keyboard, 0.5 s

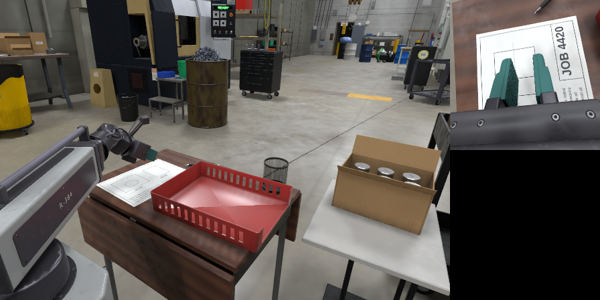R -258 390 893, 50 57 65, 80 0 -60, 22. Base. Camera 1184, 1 38 92, 100 -2 0

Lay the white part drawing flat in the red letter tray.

> f47 i1 l1
